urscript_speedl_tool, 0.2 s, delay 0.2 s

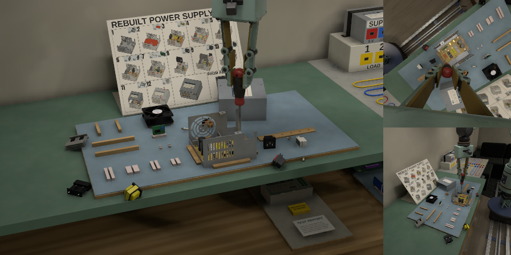R 104 608 1452, 0 100 -2, -89 1 45, 30. Base. Camera 816, -2 46 89, 100 3 0

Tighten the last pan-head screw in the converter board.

speedl(in_tool([-0.004, 0.003, 0.000, -0.02, 0.00, 1.55]), a=5)
rq_move(224)
set_base([0.000, 0.000, 0.00])
